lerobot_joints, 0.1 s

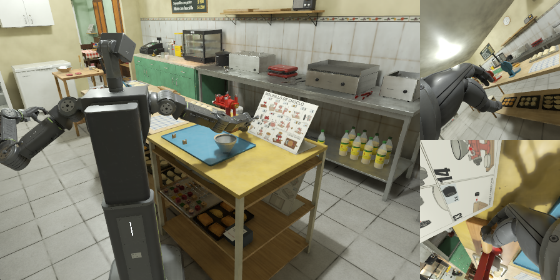R joints 15 59 0 41 101 -38 123, 511 -716 64, 99 -16 1, 1 1 -100, 6, tips 12 27 104, 13 55 105, 5 38 53, -8 36 47, -18 35 43. L joints -38 47 61 111 117 -56 -43, 379 473 255, 56 -35 -75, -73 21 -64, 45, tips 12 -10 105, 20 -68 105, 5 -68 105, -9 -34 56, -18 -32 50. Torso joints 802. Base. Camera -1202 -231 765, 90 -13 -42, -15 -99 -3
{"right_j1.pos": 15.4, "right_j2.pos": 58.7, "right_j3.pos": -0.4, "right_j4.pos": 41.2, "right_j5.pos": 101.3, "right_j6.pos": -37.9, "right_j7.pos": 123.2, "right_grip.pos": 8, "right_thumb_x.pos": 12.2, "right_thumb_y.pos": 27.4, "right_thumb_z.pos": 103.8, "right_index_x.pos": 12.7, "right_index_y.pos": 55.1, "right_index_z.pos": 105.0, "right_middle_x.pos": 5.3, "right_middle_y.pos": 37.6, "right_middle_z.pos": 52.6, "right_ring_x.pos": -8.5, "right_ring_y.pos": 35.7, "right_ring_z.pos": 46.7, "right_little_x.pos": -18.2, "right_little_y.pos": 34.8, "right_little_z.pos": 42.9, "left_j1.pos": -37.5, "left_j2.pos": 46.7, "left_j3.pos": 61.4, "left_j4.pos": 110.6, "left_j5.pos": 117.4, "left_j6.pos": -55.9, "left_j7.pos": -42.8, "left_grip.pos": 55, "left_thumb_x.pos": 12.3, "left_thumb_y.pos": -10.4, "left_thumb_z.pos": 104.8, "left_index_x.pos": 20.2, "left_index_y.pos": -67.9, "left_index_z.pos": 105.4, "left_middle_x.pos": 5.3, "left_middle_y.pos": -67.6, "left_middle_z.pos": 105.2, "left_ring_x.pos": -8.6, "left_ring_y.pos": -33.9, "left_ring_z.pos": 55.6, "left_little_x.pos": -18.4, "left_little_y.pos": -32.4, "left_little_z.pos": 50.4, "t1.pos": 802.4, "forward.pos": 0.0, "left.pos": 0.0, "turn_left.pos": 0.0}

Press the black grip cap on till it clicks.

{"right_j1.pos": 15.4, "right_j2.pos": 58.8, "right_j3.pos": -0.4, "right_j4.pos": 41.1, "right_j5.pos": 101.3, "right_j6.pos": -38.0, "right_j7.pos": 123.2, "right_grip.pos": 14, "right_thumb_x.pos": 11.8, "right_thumb_y.pos": 23.8, "right_thumb_z.pos": 103.9, "right_index_x.pos": 12.5, "right_index_y.pos": 58.4, "right_index_z.pos": 105.2, "right_middle_x.pos": 5.3, "right_middle_y.pos": 37.7, "right_middle_z.pos": 52.5, "right_ring_x.pos": -8.6, "right_ring_y.pos": 36.0, "right_ring_z.pos": 46.3, "right_little_x.pos": -17.9, "right_little_y.pos": 34.7, "right_little_z.pos": 43.0, "left_j1.pos": -37.5, "left_j2.pos": 46.8, "left_j3.pos": 61.3, "left_j4.pos": 110.6, "left_j5.pos": 117.4, "left_j6.pos": -55.8, "left_j7.pos": -42.8, "left_grip.pos": 56, "left_thumb_x.pos": 12.2, "left_thumb_y.pos": -10.5, "left_thumb_z.pos": 104.8, "left_index_x.pos": 20.2, "left_index_y.pos": -68.0, "left_index_z.pos": 105.4, "left_middle_x.pos": 5.3, "left_middle_y.pos": -67.6, "left_middle_z.pos": 105.1, "left_ring_x.pos": -8.6, "left_ring_y.pos": -34.1, "left_ring_z.pos": 55.0, "left_little_x.pos": -18.2, "left_little_y.pos": -32.4, "left_little_z.pos": 50.5, "t1.pos": 802.5, "forward.pos": 0.0, "left.pos": 0.0, "turn_left.pos": 0.0}
